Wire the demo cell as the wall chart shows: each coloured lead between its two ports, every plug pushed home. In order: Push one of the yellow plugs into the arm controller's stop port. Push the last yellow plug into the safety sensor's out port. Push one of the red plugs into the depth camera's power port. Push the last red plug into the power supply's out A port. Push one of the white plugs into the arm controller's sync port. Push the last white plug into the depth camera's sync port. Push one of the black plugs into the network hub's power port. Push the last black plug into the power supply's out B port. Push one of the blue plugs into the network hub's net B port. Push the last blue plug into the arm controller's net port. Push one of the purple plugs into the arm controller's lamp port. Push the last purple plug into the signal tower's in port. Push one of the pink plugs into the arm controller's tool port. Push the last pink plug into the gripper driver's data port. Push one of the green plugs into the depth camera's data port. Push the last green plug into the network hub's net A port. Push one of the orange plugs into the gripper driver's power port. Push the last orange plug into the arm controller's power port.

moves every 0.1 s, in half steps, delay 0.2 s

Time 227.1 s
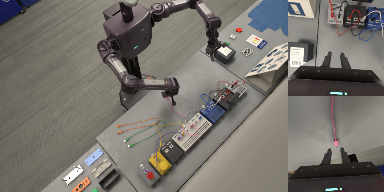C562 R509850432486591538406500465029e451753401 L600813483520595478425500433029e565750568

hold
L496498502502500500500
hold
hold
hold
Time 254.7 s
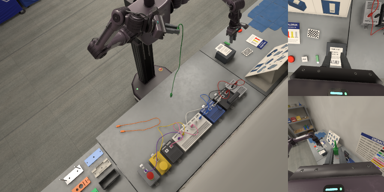C562 R524685435591541511512500401015e411714438 L639811520517597482426500433029e599748600

R536534592502530500500e520466509
R534534592502530500500e531448515
R532534592500530500500e543432524
R530536587500528500500e554424535
R529544575500524500500e554430538
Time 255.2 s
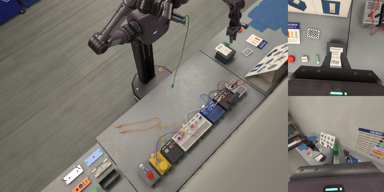C562 R534695460590541484482500402015e414707441 L639812520517597482426500433029e599748599

R523556557500520500500
R516568535500516500500
R511578517500510500500
R508588502502506500500
R508596494502504500500e532498493
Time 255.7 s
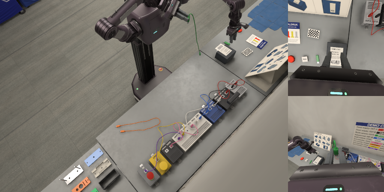C562 R542711477585541466463500407015e428690450 L639812520517597482426500433029e599748599

R515600489500504500500e542496494
R523602485500506500500e560494495
R531608479500508500500e582496498
R539612476500508500500e596494508
R543614472500510500500e607498515
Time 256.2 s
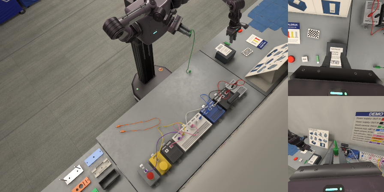C562 R548738473583541462458501409015e440689449 L639811520517597482426500433029e599748599

R543614470500510500500e619514515
R541614468500510500500e622532512
R541612468500510498500e620548509
R543614470500512498500e616558511
R545614470500512500500e606578503
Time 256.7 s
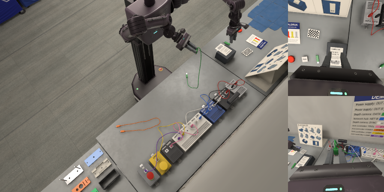C562 R561770465579541454450500413015e470691452 L639812520517597482426500433029e599748599

R545614470500510500500e590590496
R543614468500510500500e578590502
R544612466500510500500
R548606466500510500500e546602490
R556592458500510500500e527602477
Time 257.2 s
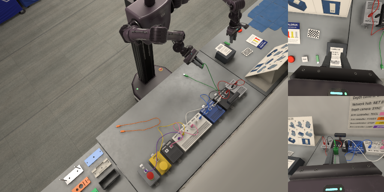C562 R574803457574541447441501419015e497711453 L639812520517597482426500433029e599748600

R562576447500510500500e509592472
R573554433500510500500e505572482
R579534426500508500500e503564484
R586520424500508500500e502560496
R582518420500508500500e508564504
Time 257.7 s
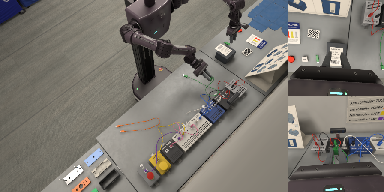C562 R592824443568540439433500425015e504736449 L639811520517597482426500433029e599748600

R573524427500508500500e511574519
R559536439502510500500e513586527
R536540454500508498500e511580531
R517540471500506498500e507564528
R505528484e503546520
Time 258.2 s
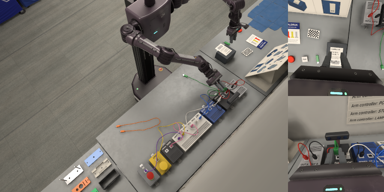C562 R612833425562541433427500432015e506756451 L639812520517597482426500433029e599748600

R498516494e499528512
R496506496e500518508
R496504498e500516506
hold
R496498498
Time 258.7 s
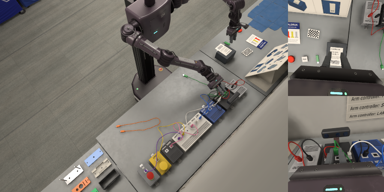C562 R614840422561541432426501433015e506766455 L639812520517597482426500433029e599748600

hold
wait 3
R494496500
hold
hold
hold
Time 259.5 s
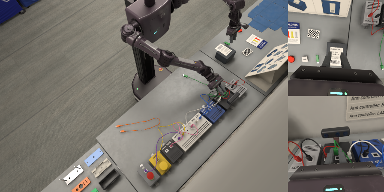C562 R614840422561541432426501433015e506766454 L639812520517597482426500433029e599748600

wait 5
R494504500498500500500
R490510502
R492512502
R494512500
R496514502
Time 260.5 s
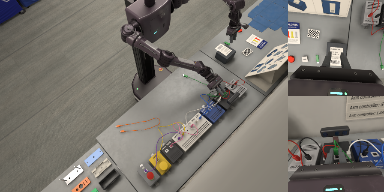C562 R613841422561540432426500433015e506767455 L639812520517597482426500433029e599748600

R496518500
R496520500e499530516
R496522500e497532516
R496524500e499528516
R498518500e499520514
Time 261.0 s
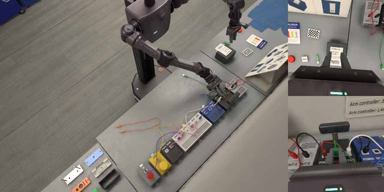C562 R613845422561539431425500433015e506771457 L639811520517597482426500433029e599748600

R496512500e498512506
R496506500e498506500
R496504500e498506498
hold
hold
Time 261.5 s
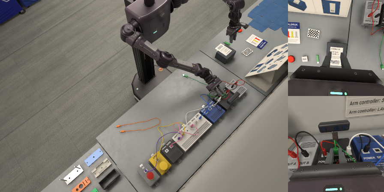C562 R613846422561539431425500433015e505773457 L639812520517597482426500433029e599748599

hold
R496504500502500502515
R496504500502500502514
hold
hold
